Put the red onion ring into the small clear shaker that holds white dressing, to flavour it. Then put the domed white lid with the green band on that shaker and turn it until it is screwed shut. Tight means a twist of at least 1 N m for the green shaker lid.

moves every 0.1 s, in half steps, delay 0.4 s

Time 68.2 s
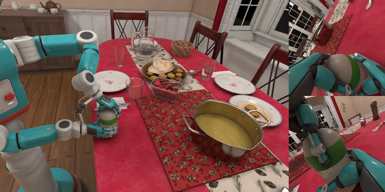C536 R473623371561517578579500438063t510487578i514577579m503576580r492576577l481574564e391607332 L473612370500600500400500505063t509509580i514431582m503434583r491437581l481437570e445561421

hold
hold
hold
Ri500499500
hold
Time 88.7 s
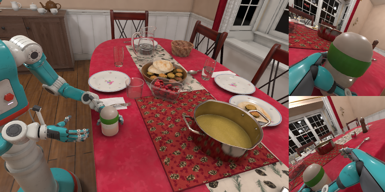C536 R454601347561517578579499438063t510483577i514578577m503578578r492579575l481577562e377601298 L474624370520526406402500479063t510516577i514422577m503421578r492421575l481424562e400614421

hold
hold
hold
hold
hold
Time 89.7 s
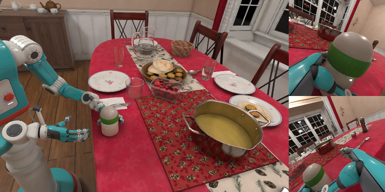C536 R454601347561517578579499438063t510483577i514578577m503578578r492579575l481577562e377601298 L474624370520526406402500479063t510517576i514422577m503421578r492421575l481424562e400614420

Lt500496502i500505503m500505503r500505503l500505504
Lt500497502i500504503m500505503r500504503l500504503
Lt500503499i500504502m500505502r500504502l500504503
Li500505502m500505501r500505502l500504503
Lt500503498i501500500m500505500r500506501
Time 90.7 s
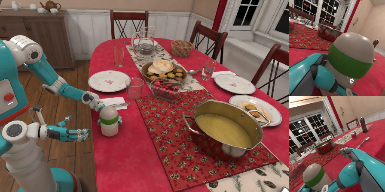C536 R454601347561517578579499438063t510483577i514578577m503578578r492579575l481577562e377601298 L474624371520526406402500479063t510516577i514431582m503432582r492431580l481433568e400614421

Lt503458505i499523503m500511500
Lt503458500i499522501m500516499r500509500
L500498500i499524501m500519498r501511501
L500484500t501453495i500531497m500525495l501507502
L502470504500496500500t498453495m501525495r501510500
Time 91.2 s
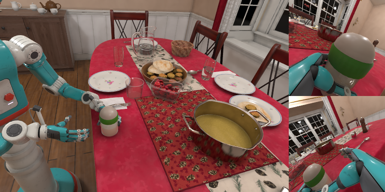C536 R454601347561517578579499438063t510483577i514578577m503578578r492579575l481577562e377601298 L474624371520526406402500479063t510512579i514434583m503435582r492436580l481436570e400614421

L512466516500482500500t497453495
L524472533500466500500
L536484543500454500500t501447493i500528497m501520497r500506500l500504501e493514443
L542494546500448500500e500512440
L543496548499444498500e508510423
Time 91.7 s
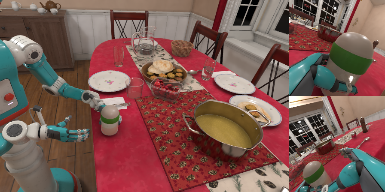C536 R454601347561517578579500438063t510483577i514578577m503578578r492579575l481577562e377601298 L475621371521526406402500478062t513509581i513436583m502437583r492438581l482440572e400614419

L544498550500444500500e515504415
L543498548500444500500e525496417
L545498547500446500500e536488421
L545498547500446500500e546480420
L545498547500444500500e556468418
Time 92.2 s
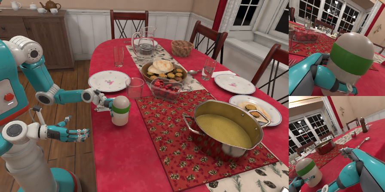C536 R454601347561517578579500438063t510483577i514578577m503578578r492579575l481577562e377601298 L485617382556526421418500442062t513509581i514437583m502437583r491438580l482441572e398618405

L545498549499444498500e567452417
L545496547501446497500e581430415
L535496537500456500500
L526498527501468502500
L521498521500476500500
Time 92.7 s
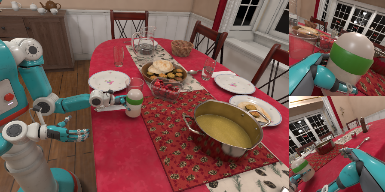C536 R454601347561517578579500438063t510483577i514578577m503578578r492579575l481577562e377601298 L498618396586526457456500410062t513509581i514437583m502437583r491438580l482441572e407614385

L522500514500478500500
L524508517500472500500
L525516524498468501500
L515520522498476501500
L503522512498488501500
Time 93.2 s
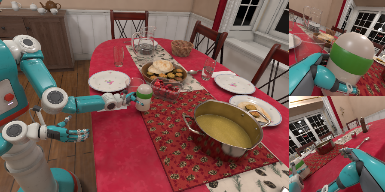C536 R454601347561517578579500438063t510483577i514578577m503578578r492579575l481577562e377601298 L507618406596526491491501400062t513509581i514437583m502437583r491438580l482441572e427594369

L495514503
L494504501
hold
hold
hold
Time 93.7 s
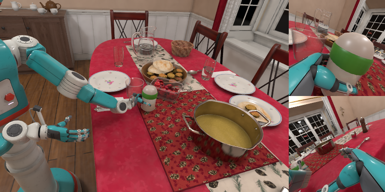C536 R454601347561517578579499438063t510483577i514578577m503578578r492579575l481577562e377601298 L513622411596526510510500401062t513509581i514437583m502437583r491438580l482441572e440584379

hold
hold
hold
hold
hold
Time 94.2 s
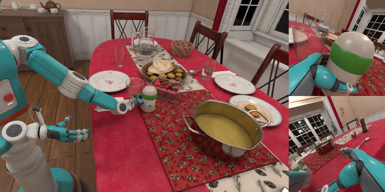C536 R454601347561517578579500438063t510483577i514578577m503578578r492579575l481577562e377601298 L513623411596526510511500401062t514509581i515437583m503437583r492438580l482441572e440585380

hold
hold
hold
hold
hold
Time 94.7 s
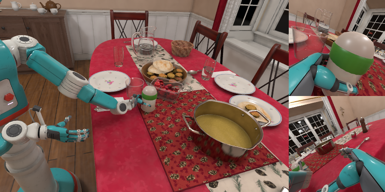C536 R454601347561517578579500438063t510483577i514578577m503578578r492579575l481577562e377601298 L513623411596526510511500401062t514509581i515437583m503437583r492438580l482441572e440585380

hold
hold
hold
hold
hold
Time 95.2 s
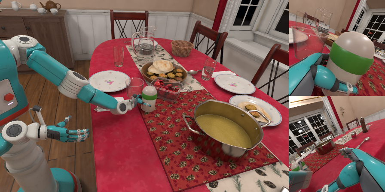C536 R454601347561517578579500438063t510483577i514578577m503578578r492579575l481577562e377601298 L513623411596526510511500401062t514509581i515437583m503437583r492438580l482441572e440585380

hold
hold
hold
hold
hold
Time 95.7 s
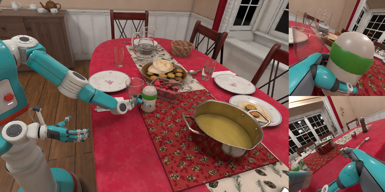C536 R454601347561517578579500438063t510483577i514578577m503578578r492579575l481577562e377601298 L513623411596526510511500401062t514509581i515437583m503437583r492438580l482441572e440585380

hold
hold
hold
hold
hold
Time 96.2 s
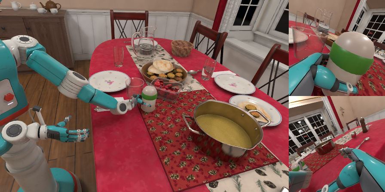C536 R454601347561517578579500438063t510483577i514578577m503578578r492579575l481577562e377601298 L513623411596526510511500401062t514509581i515437583m503437583r492438580l482441572e440585380

hold
hold
hold
hold
hold
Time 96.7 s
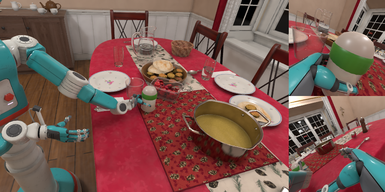C536 R454601347561517578579500438063t510483577i514578577m503578578r492579575l481577562e377601298 L513623411596526510511500401062t514509581i515437583m503437583r492438580l482441572e440585380

hold
Lt499454497i499524498m500517497r500505500
Lt499481503i499510501m500508500r500502500l500501500
Lt500501500i500499500m500499500r500499500l500499500
Lt500502499i500497500m500497500r500497500l500498500
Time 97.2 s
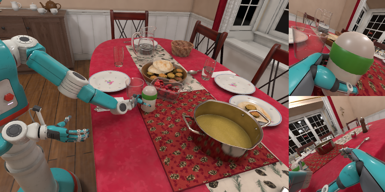C536 R454601347561517578579500438063t510483577i514578577m503578578r492579575l481577562e377601298 L513623411596526510511500401062t514509581i515437583m503437583r492438580l482441572e440585380

Lt500503499i500496500m500496500r500496500l500498499
Lt498507496i500487494m500484494r500485495l499486492
Lt499511491i500485491m500485493l499483489
Lt498509492i499489492r500489495
Lt496501498i500493495r500494497
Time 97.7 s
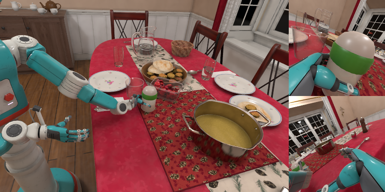C536 R454601347561517578579500438063t510483577i514578577m503578578r492579575l481577562e377601298 L513623411596526510511500401063t515513580i515434583m503435583r492436580l482439571e440585380

Lt497497502i500500498
Lt498496503i500501500
hold
L494498501
L486496498
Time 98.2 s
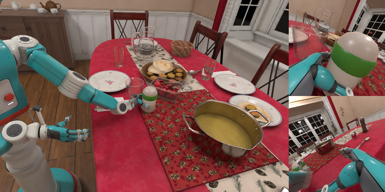C536 R454601347561517578579499438063t510483577i514578577m503578578r492579575l481577562e377601298 L513623411596526510511500401063t512523572i514419575m503419576r492421575l481422561e440585380

L476492496
L462486489e487480458
L449478486e481470447
L449454486e480452443
L458422491e482430449
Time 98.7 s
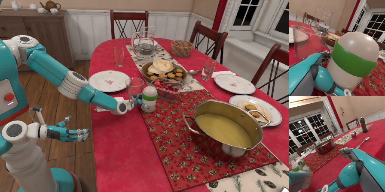C536 R454601347561517578579499438063t510483577i514578577m503578578r492579575l481577562e377601298 L512623411596526510511500401063t510519575i514420575m503419576r492419574l481422560e440585379

L461406496499500512500e487402459
L457404498498500523500e488378475
L453418498496500533500e482376491
L453436498495500536500e479390503
L467462500497500526500e486430509
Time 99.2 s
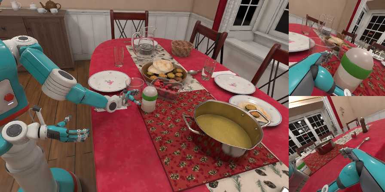C536 R454601347561517578579499438063t510483577i514578577m503578578r492579575l481577562e377601298 L502614407596526510510500401063t510519575i514420575m503419576r492419574l481422560e435574365

Le497470508
L495498504
hold
hold
hold
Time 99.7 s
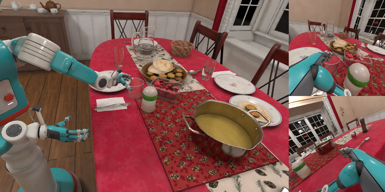C536 R454601346561517578579499438063t510483577i514578577m503578578r492579575l481577562e377601298 L492596406587549509511499401063t510519575i514420575m503419576r492419574l481422560e430547362

hold
L495498504
L496498506
hold
hold
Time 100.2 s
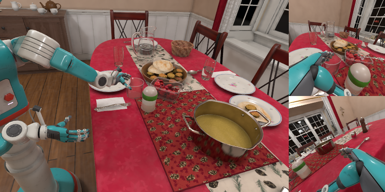C536 R454601347561517578579500438063t510483577i514578577m503578578r492579575l481577562e377601298 L492596406586550509511500401063t510519575i514420575m503419576r492419574l481422560e430546362

hold
hold
hold
hold
hold
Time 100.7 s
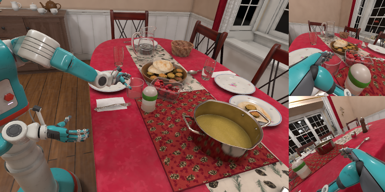C536 R454601346561517578579500438063t510483577i514578577m503578578r492579575l481577562e377601298 L492596407586550509511500401063t510519575i514420575m503419576r492419574l481422560e430546362

hold
hold
hold
hold
hold
